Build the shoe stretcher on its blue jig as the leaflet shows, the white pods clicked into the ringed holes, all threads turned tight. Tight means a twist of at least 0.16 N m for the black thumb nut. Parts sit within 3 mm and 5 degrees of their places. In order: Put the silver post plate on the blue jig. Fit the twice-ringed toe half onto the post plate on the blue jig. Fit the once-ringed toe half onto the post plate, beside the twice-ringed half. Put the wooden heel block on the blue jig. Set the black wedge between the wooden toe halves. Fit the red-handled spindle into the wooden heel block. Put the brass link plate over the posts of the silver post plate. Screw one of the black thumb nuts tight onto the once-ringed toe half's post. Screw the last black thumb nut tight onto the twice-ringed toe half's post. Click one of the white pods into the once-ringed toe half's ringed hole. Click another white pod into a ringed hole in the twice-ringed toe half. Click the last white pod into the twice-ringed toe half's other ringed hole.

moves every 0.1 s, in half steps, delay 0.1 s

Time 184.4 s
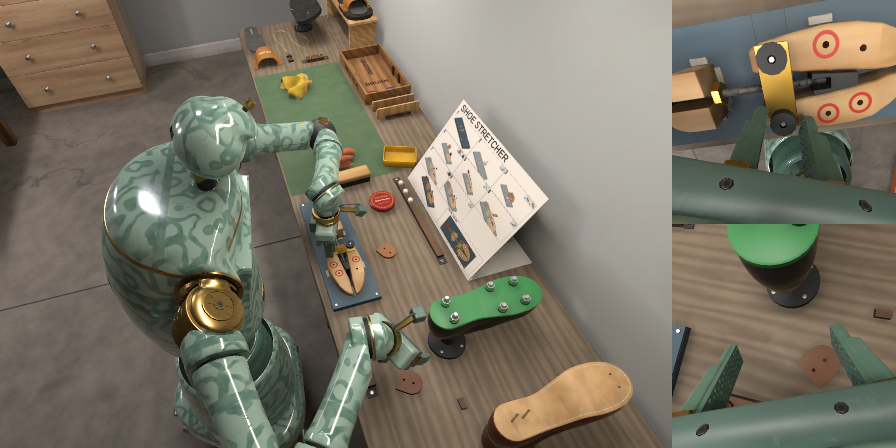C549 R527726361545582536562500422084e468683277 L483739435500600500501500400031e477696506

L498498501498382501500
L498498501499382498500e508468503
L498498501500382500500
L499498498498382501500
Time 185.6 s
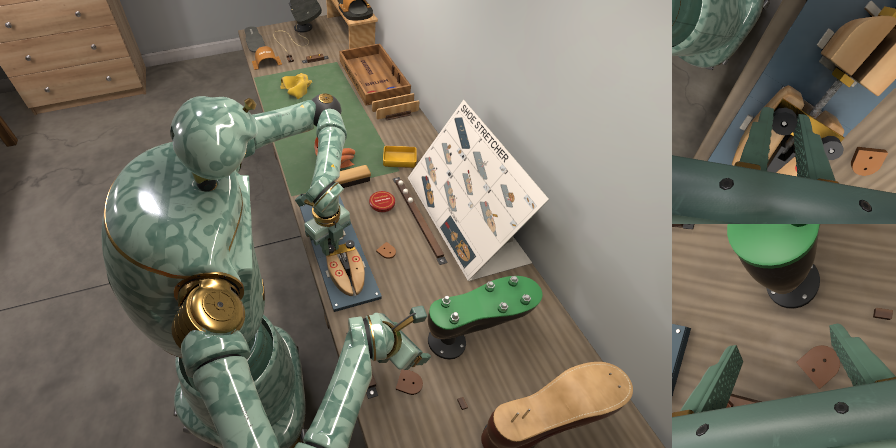C549 R527726361545582536562500422084e468683277 L483739435501600500580500560021e481678508

hold
L500498500500508500500
L500500500500550500500
L500500500500594500500e494528501
L498500501503614501500
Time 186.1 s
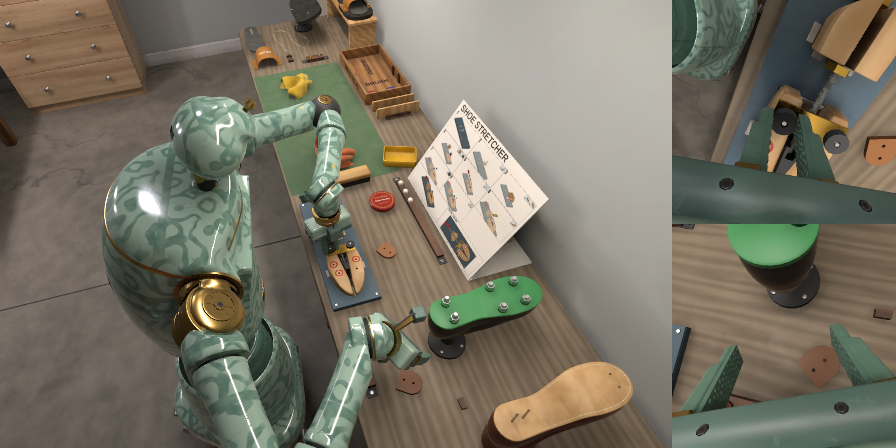C549 R527726361545582536562500422084e468683277 L483739435501600499593500538021e481679508

L500500500502618499500
L500500500502618499500e493536499
L500500500502618499500
L500500500502620499500
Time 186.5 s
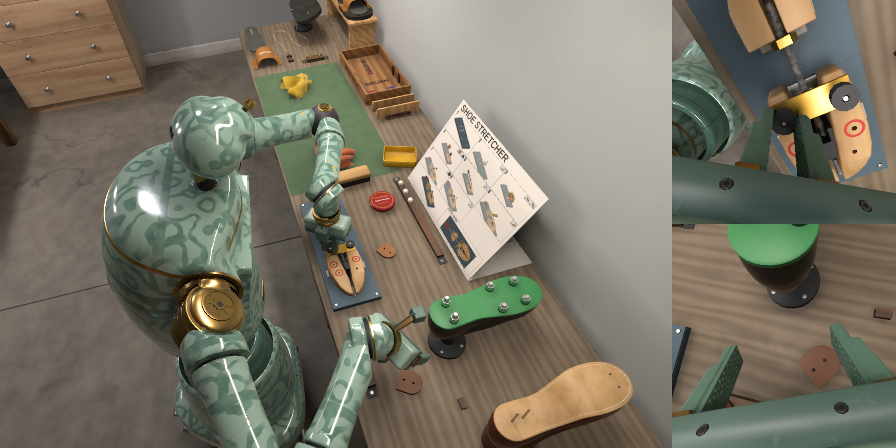C549 R527726361545582536562500422084e468683277 L483739435500600499588500452021e480686508

L500500500502620499500e494534497
L502500499502618499500
L502500499502618499500e492536493
L502500499502618499500
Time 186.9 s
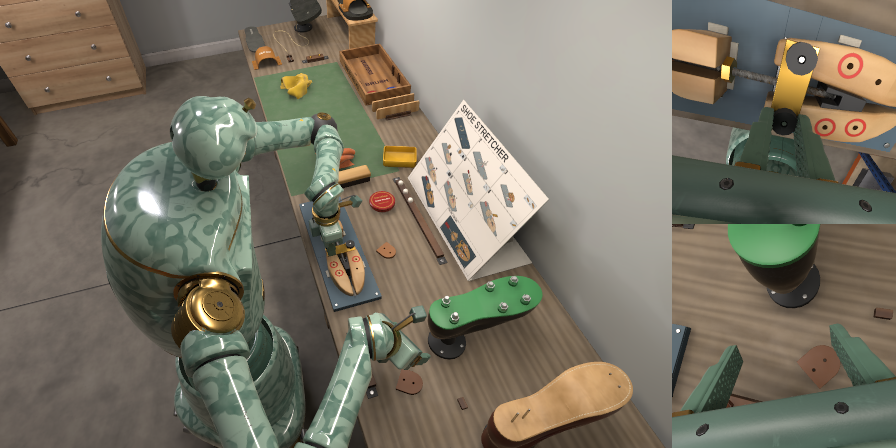C549 R527726361545582536562500422084e468684277 L483739435500600499517499401021e478693507

L500500500502618499500e491536491
L502500499502620499500
L502500499502612499500e490534489
L502500499502568499500
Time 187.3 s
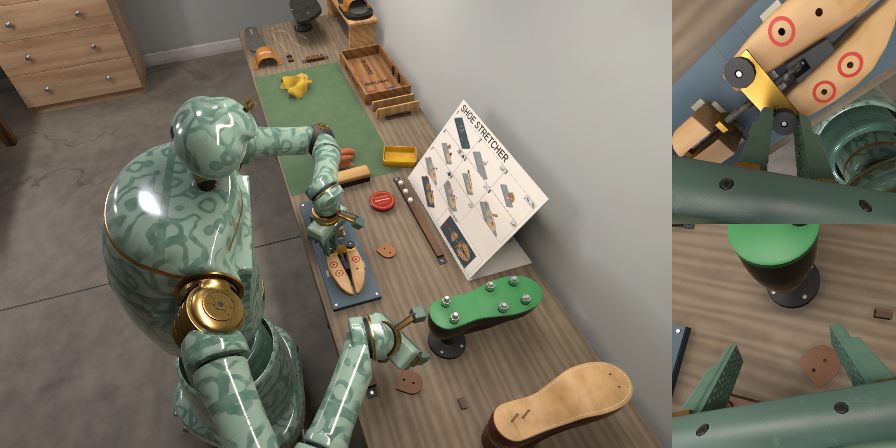C549 R527726361545582536562500422084e468684277 L483739435500600499434499425021e476701506

L502500499502522499510
hold
L499500498500500500500
hold
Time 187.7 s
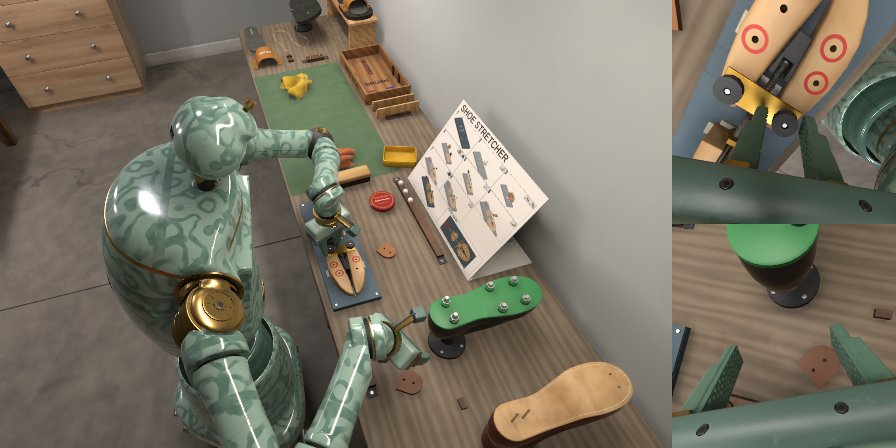C549 R527726360545582536562500422084e468683277 L483740435500600500420500440031e475703505

L498498501500492500500
L498498501500450500500
L500498500499404498500e506474508
L498500501497386499500
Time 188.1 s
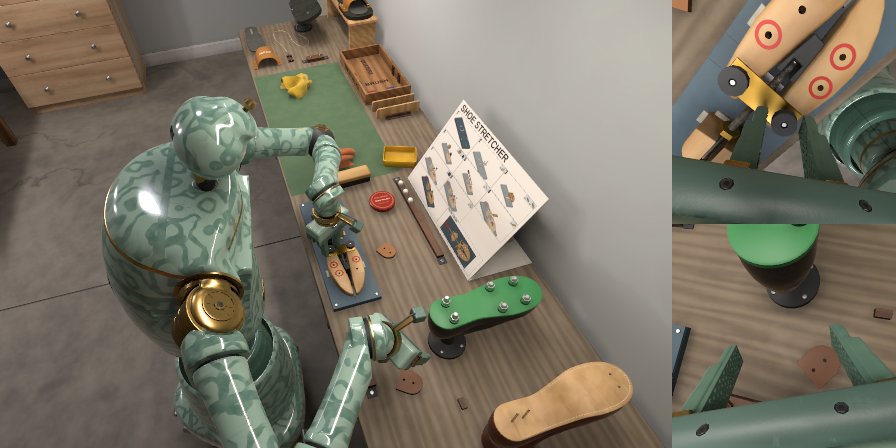C549 R527726361545582536562500422084e468683277 L483739435501600500447500415031e476700506

L498500501498382501500
L500498500498382501500e512464505
L500498500498382501500
L497498499498382501500
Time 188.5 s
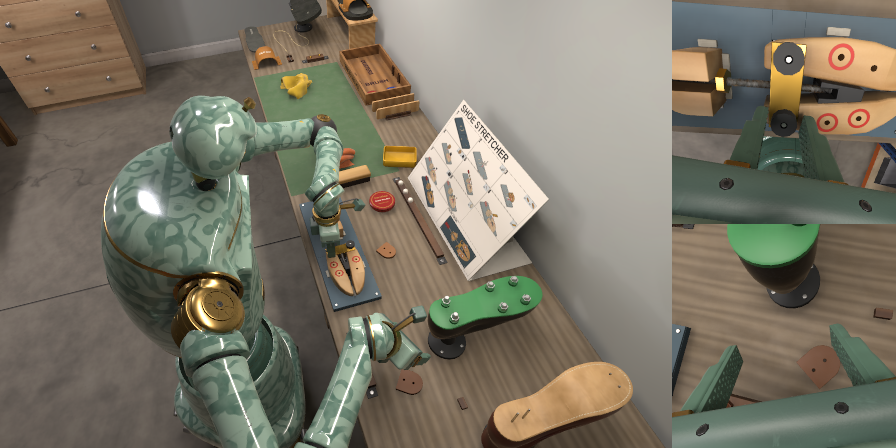C549 R527726361545582536562500422084e468683277 L483740435500600499533499406031e478693507

L497498499500382500500e508468503
L498500501500382500500
L500500500497382499500
L500498500497382499500e507470501
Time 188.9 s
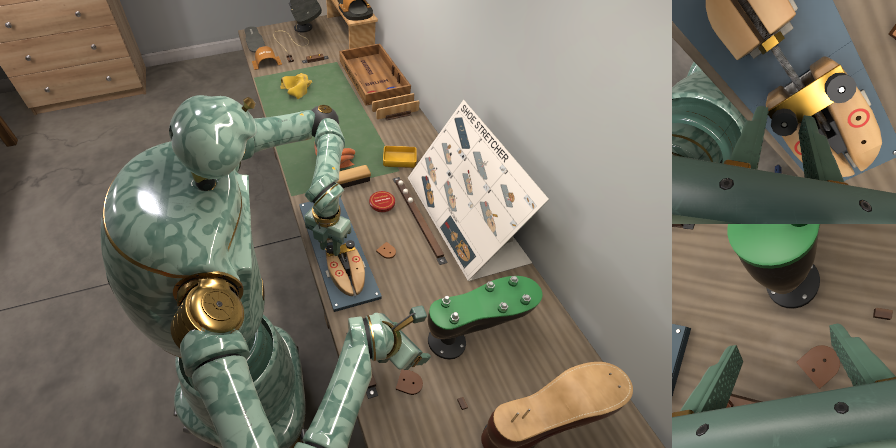C549 R527726361545582536562500422084e468683277 L483740435501600499595499468031e480685508

L498498501498382501500
L498498501498382501500
L500498500500390500500e505472497
L499500498500432500500
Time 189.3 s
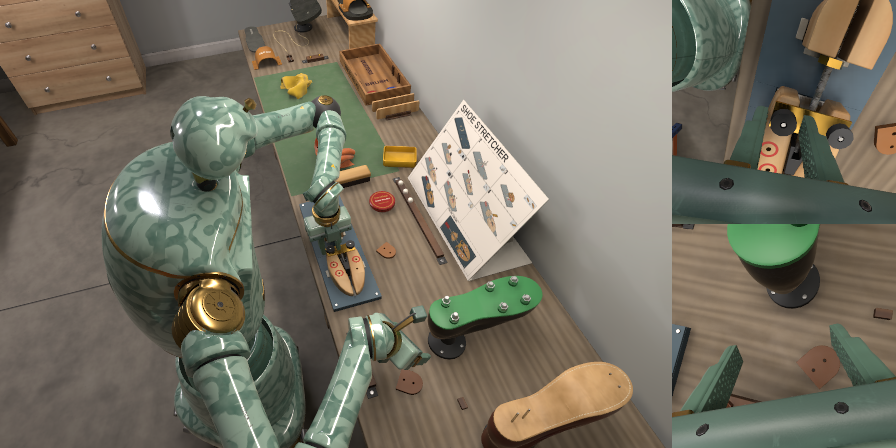C549 R527726361545582536562500422084e468683277 L483739435501600499590499543031e481680508

L499500498500476500500
hold
L498498501
L498498501498502501469
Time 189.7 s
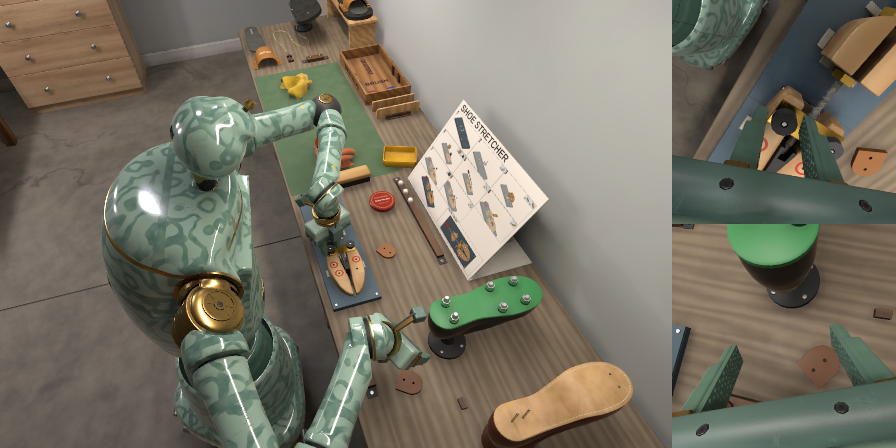C549 R527726361545582536562500422084e468683277 L483739435501600500580499561031e481678507

hold
hold
hold
L498500501500510500500
L500502500501552502500
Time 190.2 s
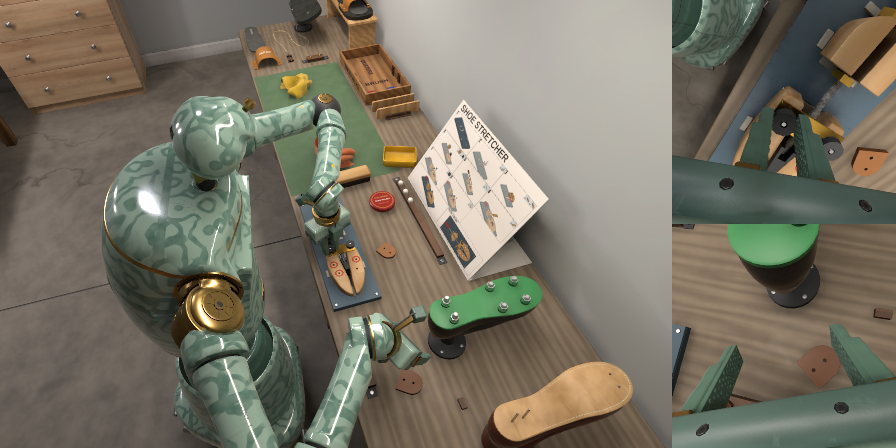C549 R527726361545582536562500422084e468683277 L483739435500600499580500560021e481678508

L500502500501594502500
L500502500500614500500e494534501
L500502500500618500500
L500502500500620500500
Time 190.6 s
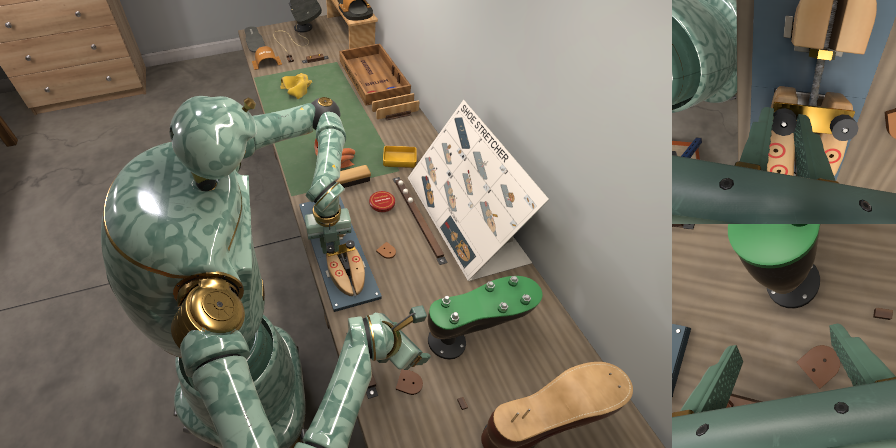C549 R527726361545582536562500422084e468683277 L483739435500600499600500505021e480682508

L500502500500620500500e491538500
L500502500502620499500
L500502500501620497500
L500502500500620500500e489540497
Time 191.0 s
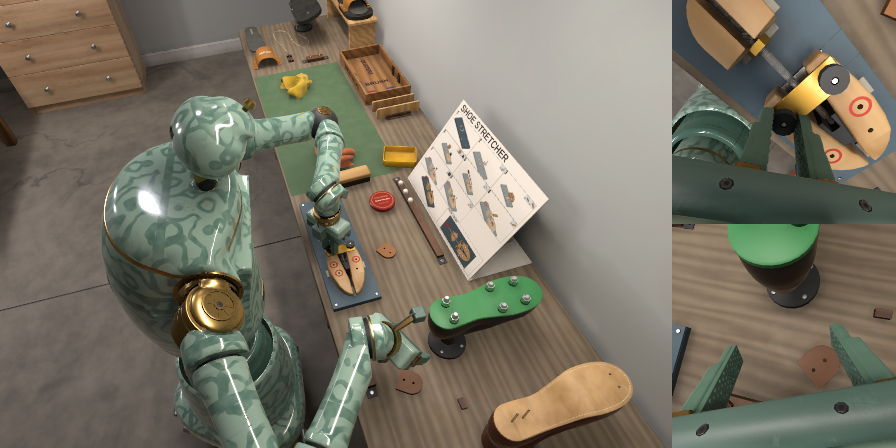C549 R527726361545582536562500422084e468683277 L483739435500600499566500425021e479689508

L500502500500618500500
L500502500499618498500
L500502500499620498500e487540493
L500502500501620497500
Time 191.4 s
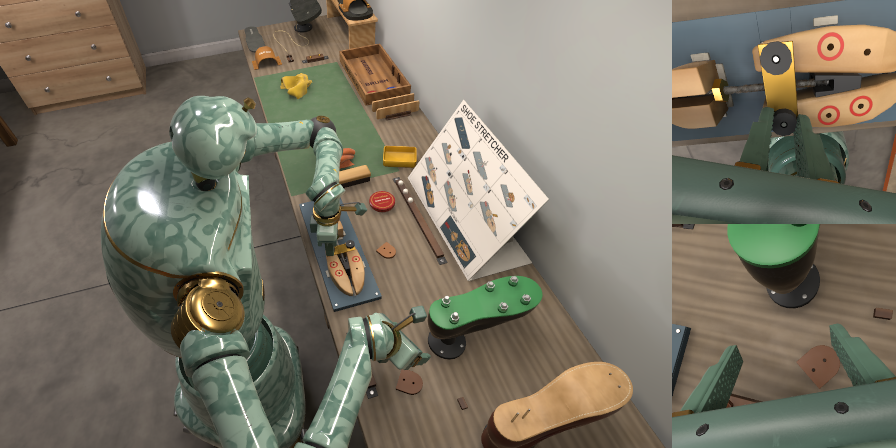C549 R527726360545582536562500422084e468683277 L483739435499600499483499401021e477696507

L499502498502612499500e489538488
L499502498500568500500
L500502500500524500510
hold
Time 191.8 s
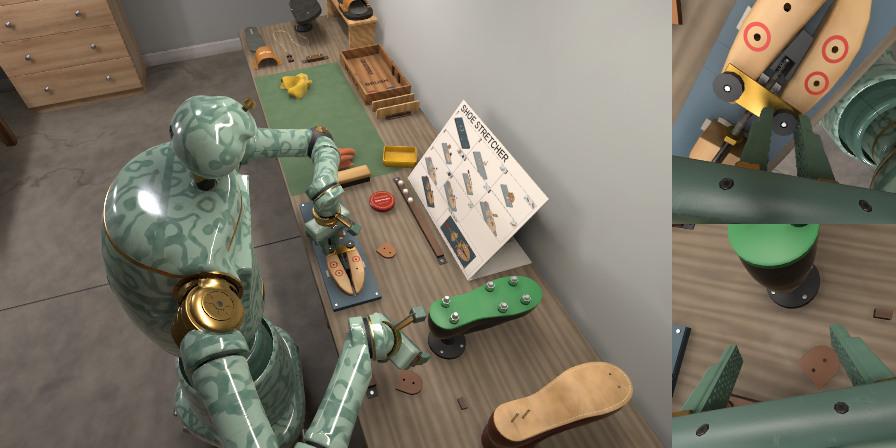C549 R527726361545582536562500422084e468683277 L483739435500600499420499440021e475703505

hold
hold
L499498498499492498500
L499498498500450500500
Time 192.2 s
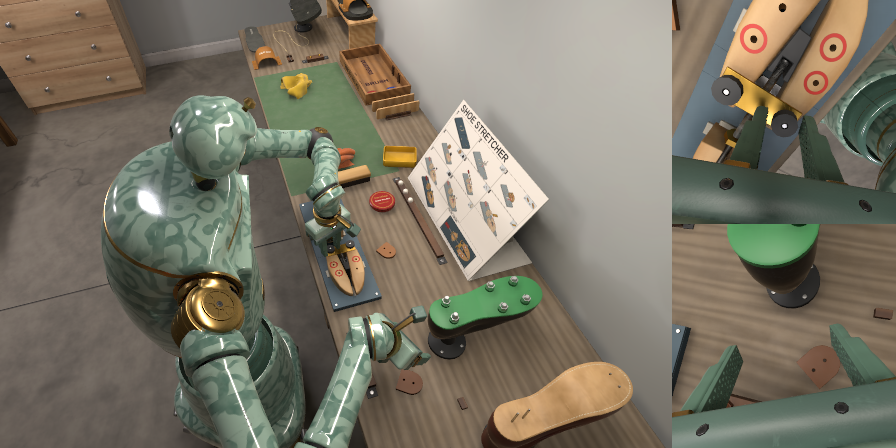C549 R527726361545582536562500422084e468683277 L483740435500600499420499440031e475704505

L498498501500406500500
L498498501498386501500e510468511
L498498501498382501500
L500500500500382500500e508468507
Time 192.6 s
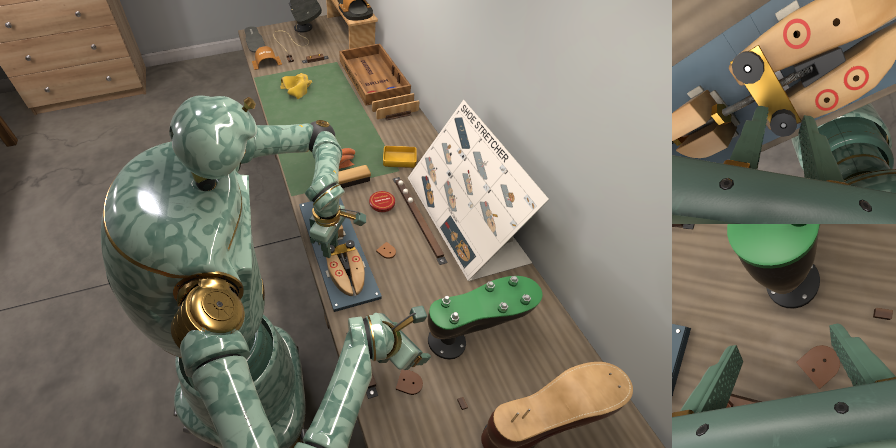C549 R527726361545582536562500422084e468683277 L483740435500600499477499403031e477696507

L500498500500382500500
L498498501498382501500
L498500501498382501500e507470505
L500500500500382500500
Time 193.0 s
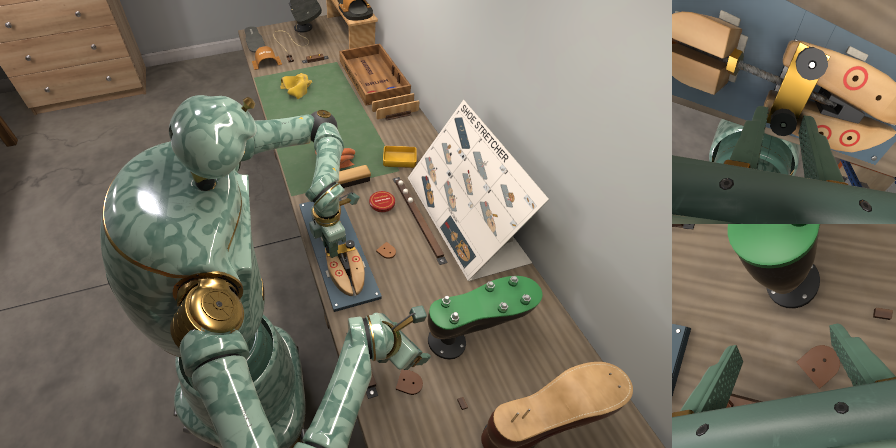C549 R527726360545582536562500422084e468683277 L483740435500600499553499415031e478690508

L500498500500382500500e509470500
L499498498498382501500
L498498501498382501500
L498498501500382500500e504470500
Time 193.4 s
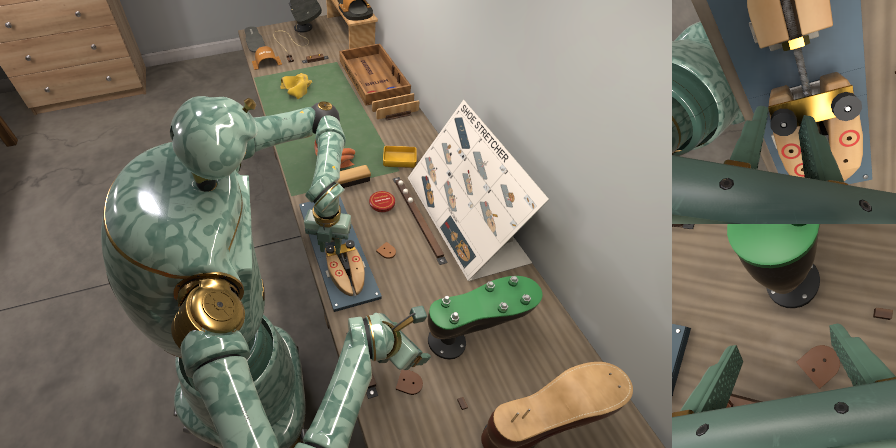C549 R527726361545582536562500422084e468683277 L483740435500600499600500499031e481682508

L498498501500390500469
L499500498498432501500
L500500500498476501500
hold
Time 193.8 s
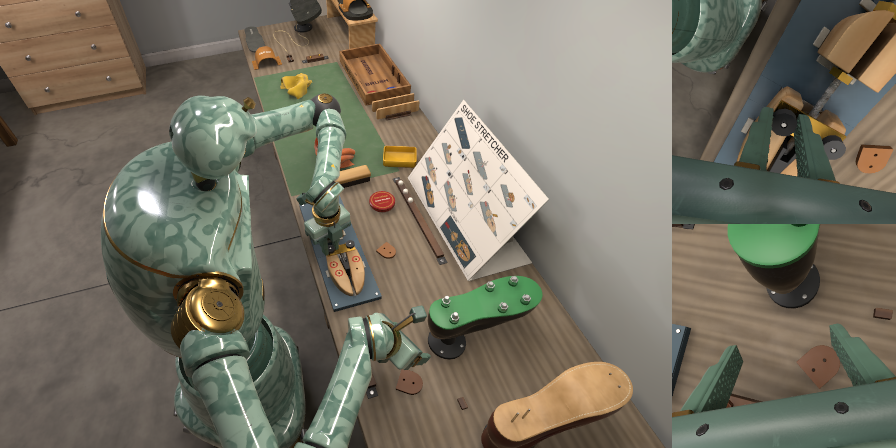C549 R527726360545582536562500422084e468683277 L483740435500600499581500558021e481678508

L500500500500500500500
hold
L500500500500508500500
L500500500500546500500
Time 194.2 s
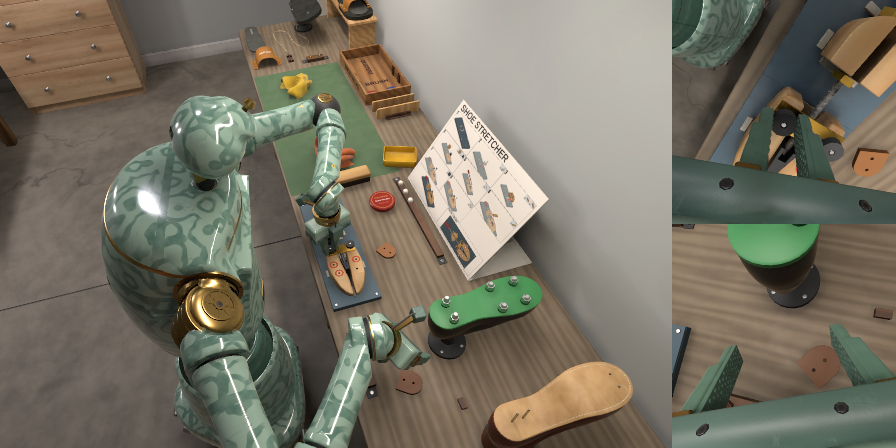C549 R527726361545582536562500422084e468683277 L483740435500600499581501559021e481678508

L500500500500588500500e496526500
L500500500502606499500
L500500500502610499500
L500500500502610499500e495532498
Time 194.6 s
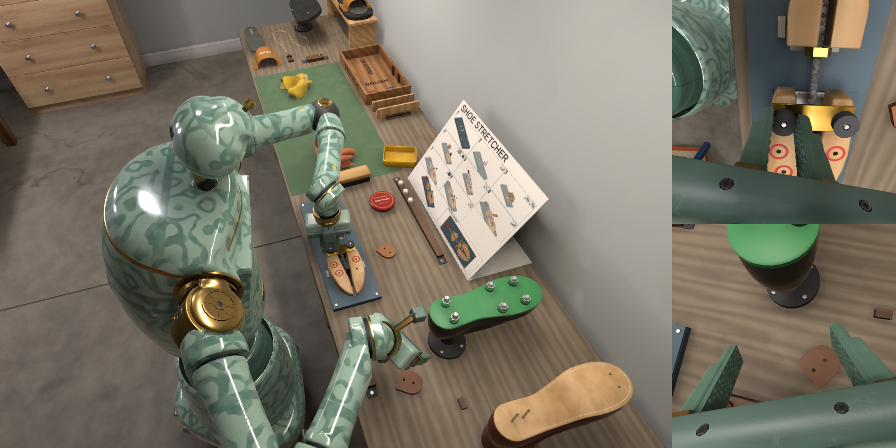C549 R527726361545582536562500422084e468683277 L483740435500600499599500488021e480683508

L500500500502610499500
L499500498502610499500
L499500498500610500500
L500500500500608500500e492536497
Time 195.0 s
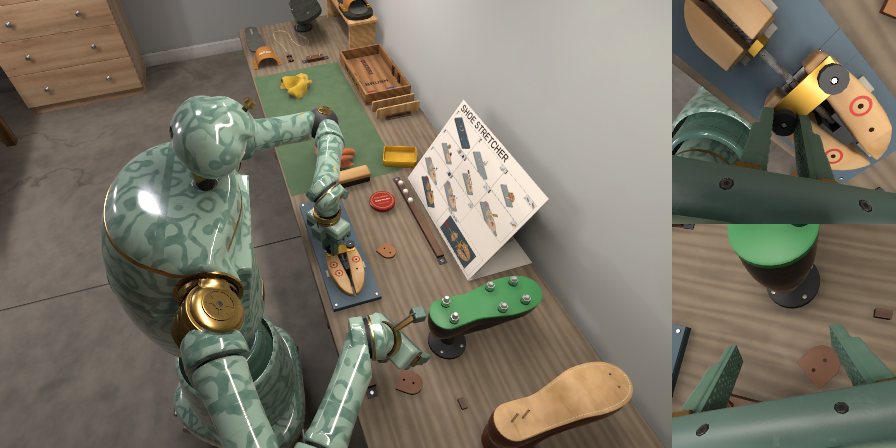C549 R527726361545582536562500422084e468683277 L483740435500600499566500425021e479688508

L500500500500610500500
L500500500499610498500
L499500498499602498500
L499500498502564499500e495522496
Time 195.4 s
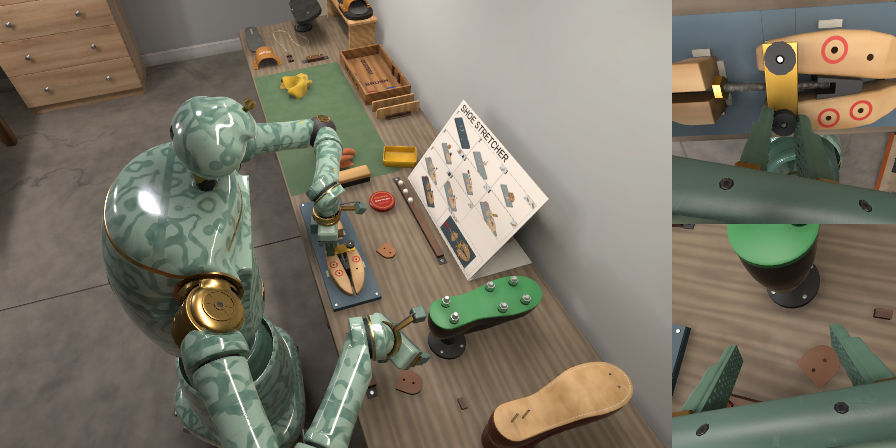C549 R527726361545582536562500422084e468683277 L483740435500600499481499402021e477696507

L500500500500522500500
hold
L498500501500500500500
L500500500500502500500
